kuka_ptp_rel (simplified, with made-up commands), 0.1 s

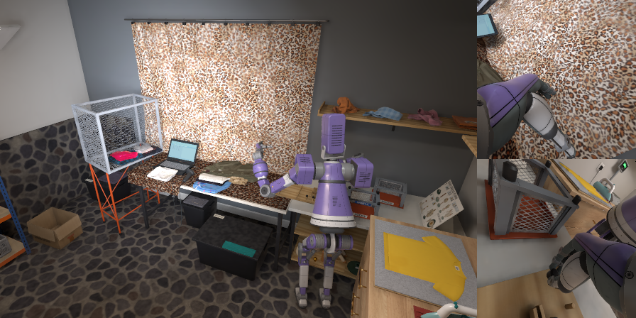R joints 112 24 -116 100 -72 86 49, 342 -105 58, 0 0 -100, -92 -40 0, 10, tips 16 32 124, 24 59 126, 7 56 125, -10 40 59. L joints 41 41 32 106 73 -51 65, 559 411 423, 67 -74 -2, -74 -67 0, 96, tips 15 12 123, 21 -106 124, 4 -106 125, -13 -107 122. Torso joints 398. Base. Camera -1641 557 1340, 90 4 -43, 4 -100 1

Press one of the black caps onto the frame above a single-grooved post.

R: PTP_REL {A1 2.72, A2 0.94, A3 0.81, A4 2.95, A5 0.92, A6 2.33, A7 -0.91}
R: GRIP(0.0)
R: SET_thumb({thumb_x -0.3, thumb_y 1.8, thumb_z -0.9})
L: PTP_REL {A1 0.00, A2 0.00, A3 -0.01, A4 0.06, A5 -0.05, A6 -0.01, A7 0.06}
